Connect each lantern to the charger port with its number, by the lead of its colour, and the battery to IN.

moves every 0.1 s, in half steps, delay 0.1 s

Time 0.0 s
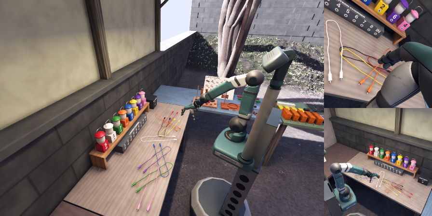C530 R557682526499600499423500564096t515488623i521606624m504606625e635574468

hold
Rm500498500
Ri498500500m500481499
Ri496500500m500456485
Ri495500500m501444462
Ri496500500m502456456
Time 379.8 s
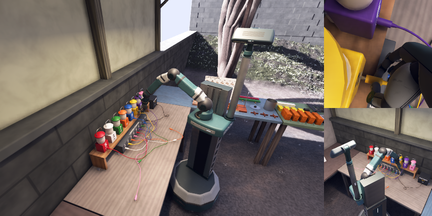C530 R443711582443574465541563566001t517534607i520556609m507545563e522597547

R492500501t502508497i500492496
Rt502509496i500491495
Rt502510495i501490494
Rt502512494i501489493
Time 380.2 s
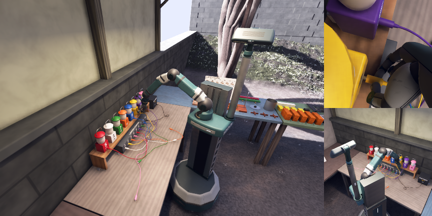C530 R443711582443574465541563566001t517534607i519556609m507545563e522597547

Rt503515492i502486491m500500501
R492498501t504524485i505479484
R486496502t506529479i507474478
R483496503
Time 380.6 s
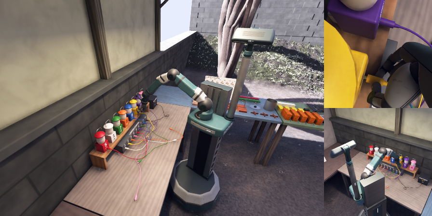C530 R442711582443574464541563566000t516535606i519556608m507545563e521597547

R480496503
R478494504i506474479m500500499
R478494504
hold
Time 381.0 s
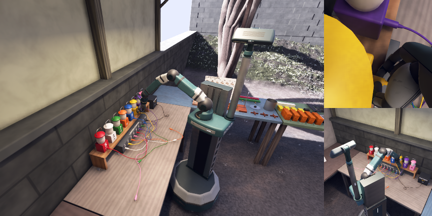C530 R441711582443574464542563565000t515537606i519557608m507545563e521599547

R480494503
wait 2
R485494504502498501500t506520487i505478486
R488494503t502507496i501491496
R490496503t500499500i500500501
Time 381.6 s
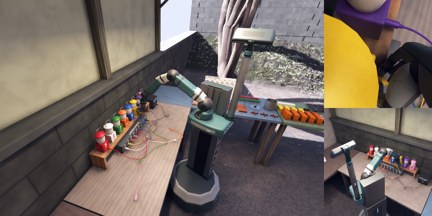C530 R440711582443574464542563565000t514537605i518558608m507545562e521599547

R496498502t500496500i500502500
R506502499503494502500t501494500i500503499
R518504496506488505500t503491501i500506498m500499505
R528502496511482508500t503494501i499506498m500499506
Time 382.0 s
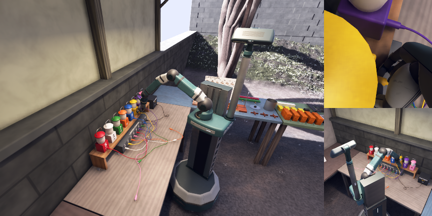C530 R441711581443574464538562568006t514532605i518561607m507545563e522597546

R530502497513480512500i499507499m499501507
R520502497513484509500i499502500m499500506
R512502497508490506500i500499501m500500505
Rt501500501m500499504
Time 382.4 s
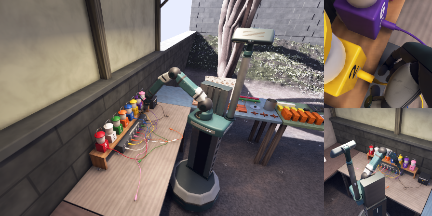C530 R446711581442573463525558577012t517528606i517567607m506544571e524593546

Rm500500502
Rm500500502
hold
hold
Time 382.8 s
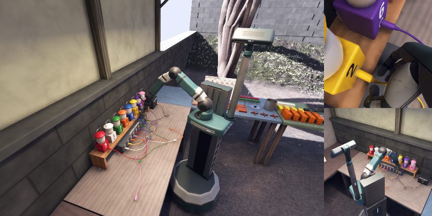C530 R446711581442573464525558577011t517529607i517565608m506544574e525593546

hold
R498498499500498500500t500505500i500495500
R497496498
R496496499i501495500
Ri501495500
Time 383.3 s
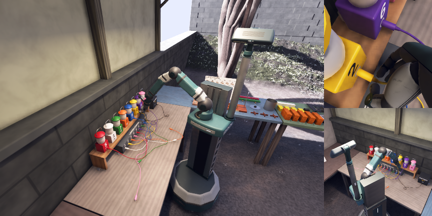C530 R445711580443573463524558578005t517533607i518561608m506544574e525593546

Ri501495500
Rt500501500i500495500
R499502502t500502500i500495500
R496504505t500503500i500495500
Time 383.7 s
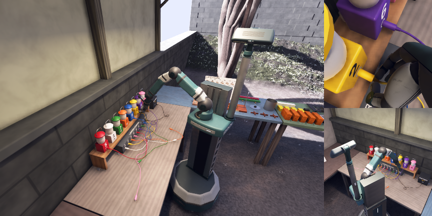C530 R445711581443573463524558578000t517534607i519556608m506544574e524593546

R492504504t500504500i500499500
R485500504t500499499i500499499
R479498505t502510493i502489493m500500498
R475498507t503520486i504480486m500500497
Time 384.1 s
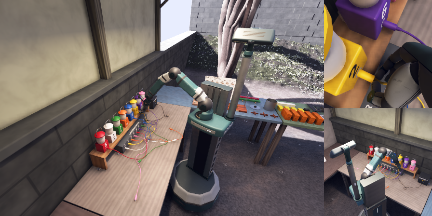C530 R445712581443573463525558577000t517535606i519555607m506544574e524594546

R475496507t504527480i506475480
Rt504526481m500500497
R475494507i505477483m500500497
Rm500500497
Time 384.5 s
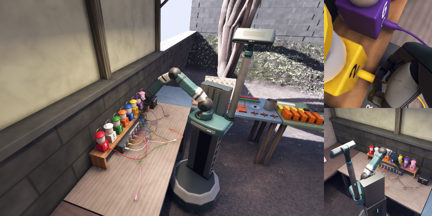C530 R445712581443573463525559577000t517538605i519553606m506544570e523595546

Ri506477482m500500497
Rt505526481m500500497
hold
Ri506476481m500500497
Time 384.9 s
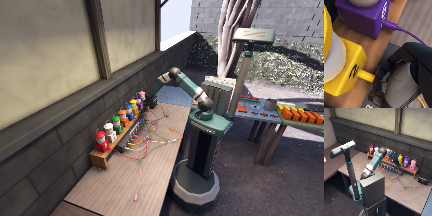C530 R445712581443573463525559577000t517538606i519553606m507544567e524595546

hold
Rt505525481i506477482m500500498
R476496505t503516490i503486490m500500502
Rt501502499i500502499m500498504
R482498504t500492501i498512501m500501506
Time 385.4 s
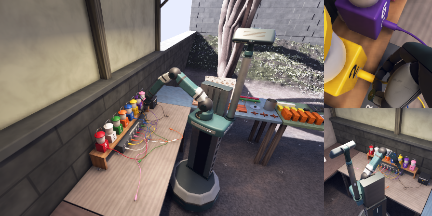C530 R445712581443573463525559577000t517538606i519553606m507544566e524594546

R489498505500500500500t501490502i498513502m500500504
R502496504t501489502i498513503m500500503
R520492502500502497500t501495500i499507501m500500502
R539474504500504500500t500500499i500501500m500500504
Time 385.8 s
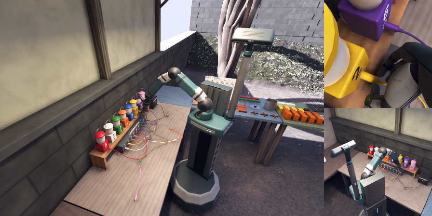C530 R445711581443573463526558577012t518528607i517566608m507543571e525593546

R544464495502502501500i500498500
R533464457503488502500
R517472416508476503500
R501488387509466504500
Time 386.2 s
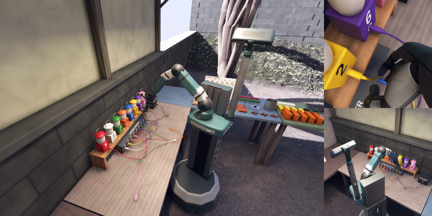C530 R453704576443573463521557579011t518529606i517566608m507543574e531584541

R489500376510462507500
R484506372510462507500
R484508369510460507500
R487510367510460507500
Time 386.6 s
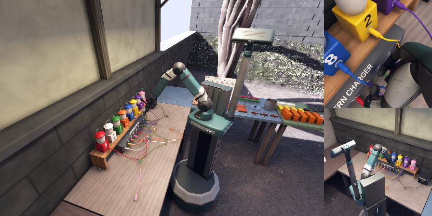C530 R451704550451574454496551586010t518529606i517565608m507543574e530581530

R489512369509460509500
R490512367509460509500
R493514366509460509500
R496516366507460510500
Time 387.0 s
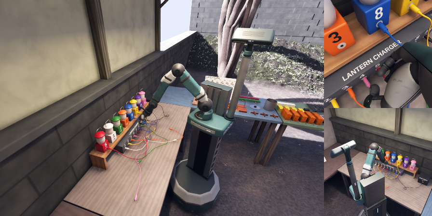C530 R450707523462575446467544584010t518529606i517565608m507543574e527581519

R496516366507460510500
R497516367507460510500
R500518367507462510500
R503520366506462512500
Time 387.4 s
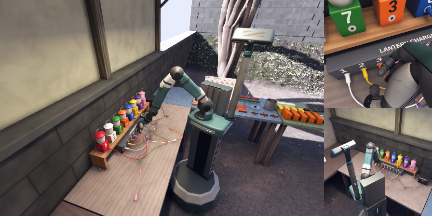C530 R450710495473576441441536573010t518529606i517565608m507543574e524584508

R505522368506462512500
R506522366506462512500
R507524367506462512500
R510524367506464512500
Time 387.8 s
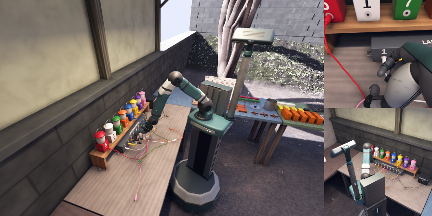C530 R451715468484577439420526554010t518529606i517565608m507543574e521590494

R514526369503464512500
R515526370505466514500
R517528371505466514500
R518530370502466514500
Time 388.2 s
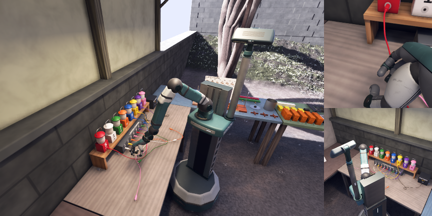C530 R454720441493579439407517532010t518529606i517565608m507543574e520598481

R520532371502468514500
R523534373502468514500
R524536379502470514500
R520540394501474513500
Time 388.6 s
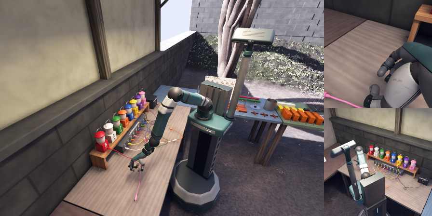C530 R459727414499580440401506509010t518529606i517565608m507543574e521609467

R515542417500480510500
R510540455501490506500
R503532485
R502516497
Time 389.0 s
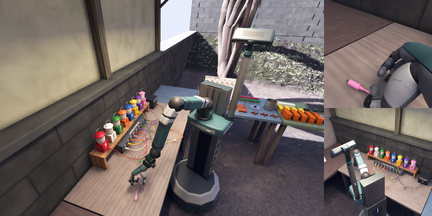C530 R462736400502581442400500497010t518529606i517565608m507543574e521618461

R501506498
R500500500500500500500
hold
R498502499
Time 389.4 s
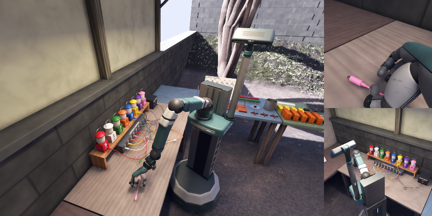C530 R462737400502581441400500497010t518529606i517565608m507543574e521619461

R497508488
R496514475500498500500
R493522463500496500500
R492532457500496500500
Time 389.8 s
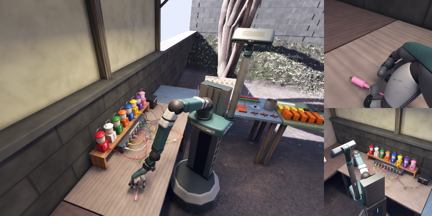C530 R461739396503581441400500496010t518529606i517565608m507543574e521623459

R491536461500496500500
R493534473
R497526488499498502500
R498518496
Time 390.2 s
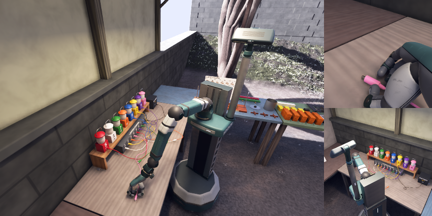C530 R460747389504581441400501493010t518529606i517565608m507543574e521632456

R500510500
R502508501
hold
R502508501501500498500
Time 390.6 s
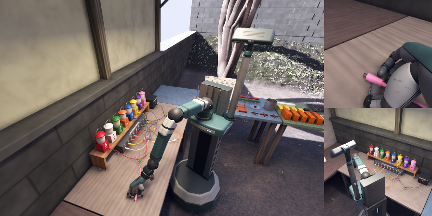C530 R460748389504581441400499493010t518529606i518565607m507543574e521633456

Rt499500501
hold
Rt500503501i501496501
Rt500504500
Ri501495500
Rt499504500i500495500
Ri500495500
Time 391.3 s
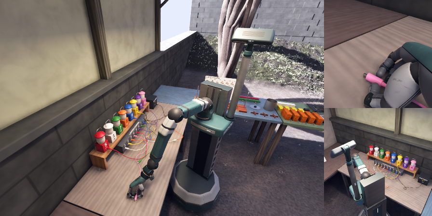C530 R460748389504581441400500493005t519532606i519561608m507543574e521633456

Ri500495500
Rt499501499i500498499m500500499
R502508501t500506496i501493496m500500497
Rt501512493i502489493
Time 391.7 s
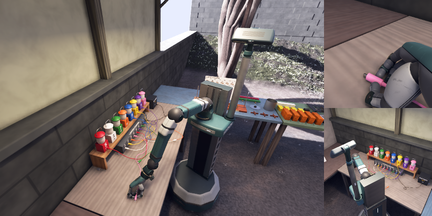C530 R460748389504581441400500493003t518533606i518558608m507543574e521633456

Rm500500497
Rt501513494i502487493m500500497
R502502501t501512495m500500497
R502496501m500500497
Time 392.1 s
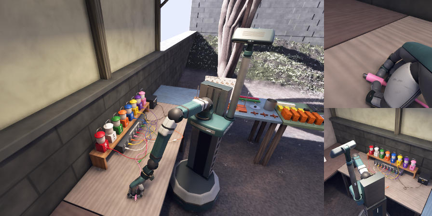C530 R460748389504581441400500493001t518535605i521557607m507544570e521633456

R502482501m500500497
R502466501t502510495i497489494m500500497
R499442502t503506497i495494496m500500497
R499422509t504505497m500500497
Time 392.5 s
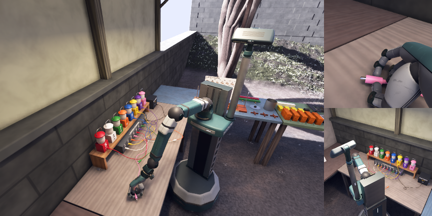C530 R460743389504581441400500493000t516535606i524556608m507544566e522627457

R494400525501504498500
R490390547501508496500i501495497m500501498
R488398571499514494500t501507496i501493496
R487410589500516493500t501509496i501492496
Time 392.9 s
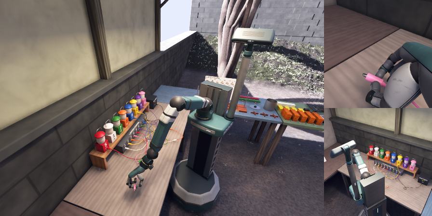C530 R458722396503581441400501498001t519534606i519557608m507544563e525606465

R485426603500520493500t501510495i502490494
R483434611500522493500t501511495i502489494
R484442617501522491500t502512494i503488493
R485446620501524491500t502513494
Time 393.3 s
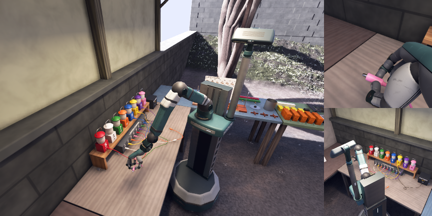C530 R455706418498581441401506512001t518535605i518557608m507545563e528590478

R485450623500526493500t502514493i503487492
R487454624500526493500
R490458626499526492500
R490460629500528490500
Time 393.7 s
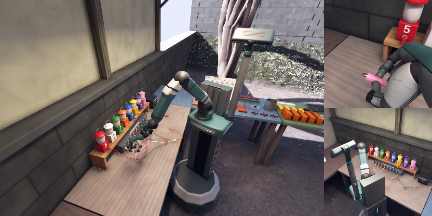C530 R452696444491580441405512530001t518535606i518557608m507545563e533579491

R492464630499528492500
R494466631499530492500
R494470634499530492500
R496474635499530492500
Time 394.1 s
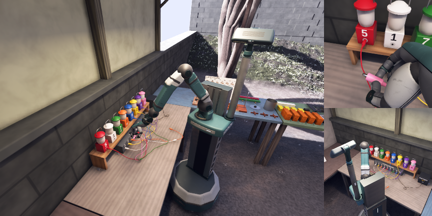C530 R451688470484580443415518549001t518535606i518557608m507545563e539572503

R500478636497532493500
R501482634497532493500
R503486638497534493500
R505488640496534492500
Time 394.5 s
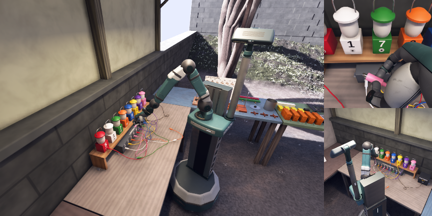C530 R451683497475580446429523567001t518535606i518557608m507545563e544569512

R508492639496534492500
R509496637497534493500
R511500639497534493500
R515504639496534495500
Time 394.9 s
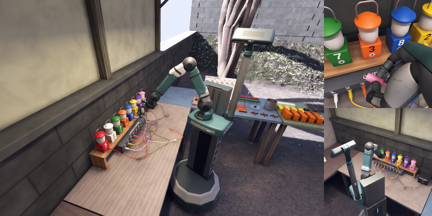C530 R452682525466580451449529581001t518535606i519557608m507545563e546568520

R518508639496534495500
R519512637495534494500
R521516638495534494500
R523520638496532495500
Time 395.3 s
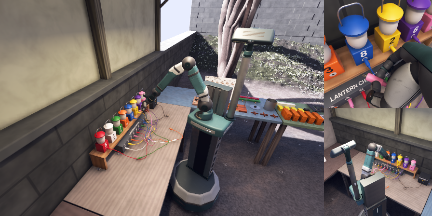C530 R455683553458580457472534590001t518535606i519557608m507545563e545570529

R526524635496532495500
R527528633494532495500
R530534633494530495500
R530536633495530496500
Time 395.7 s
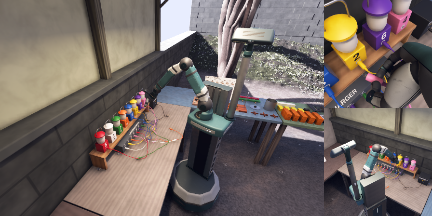C530 R460688580452580464494538592001t518535606i519557608m507545563e542575540

R532540630495530496500
R534546626495528496500
R536552625495526496500
R535556619494526498500
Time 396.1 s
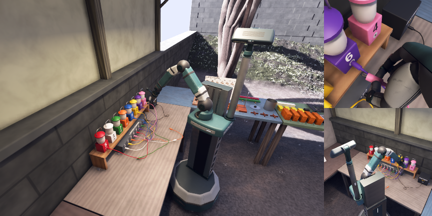C530 R466697606447580470514543589001t518535606i519557608m507545563e539585554

R530562608496522499500
R520560588496518499500
R498544560
R480524535500502500500
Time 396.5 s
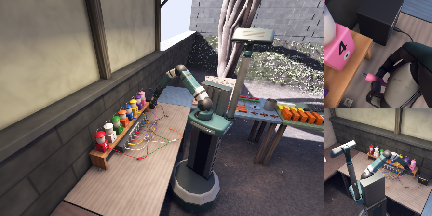C530 R470709626444579475527546585001t518535606i519557608m507545563e537597565

R480510518t502513494
R489504509t502509497i502490495
Rt501505498i501493496
hold
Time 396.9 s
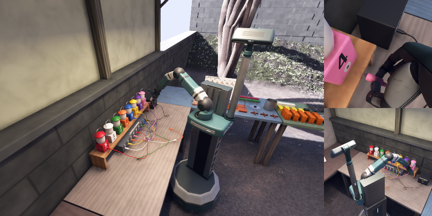C530 R466711630444579475527546585001t518535606i519557608m507545563e535600567

Rt501506498
hold
hold
R489498502500498500500
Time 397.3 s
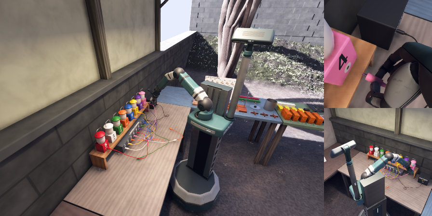C530 R466711630444579475527546585002t518534606i518557608m507545563e535600567

R478496506
R474498508
R475498507
R479498505
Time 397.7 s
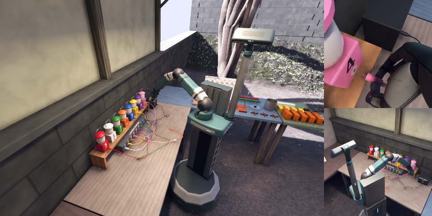C530 R462711631445579474526546585002t518534607i518557608m507545563e533603567

R485498504500500500500
R489500505
R489500505
Rt502508497
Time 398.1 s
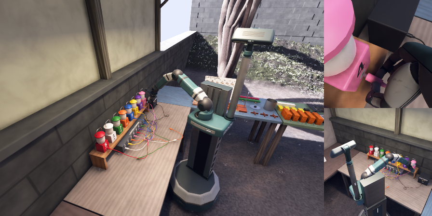C530 R459711632445579474526546585001t518534607i519556608m507545563e532605568

Rt502509496i502492496
Rt502510495i502490494
Rt502511494i502489493
R493498503500500500500t503515492i503485491
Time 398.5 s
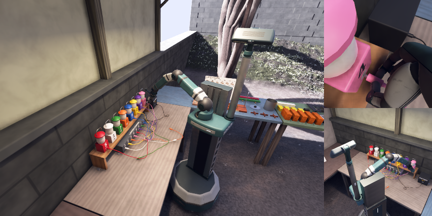C530 R459711632444579474526546585001t518535606i518557608m507545563e532605568

R488498503t504523485i505478484m500500501
R480496503t504526481i506475480
R476494502t504527481i506475479m499500500
R473492503502498501500m500500499
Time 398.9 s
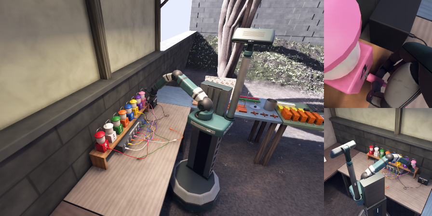C530 R457711632444579474527547584000t518536606i518557608m507545564e531606568

R478494504i507474478
hold
R483496500
hold
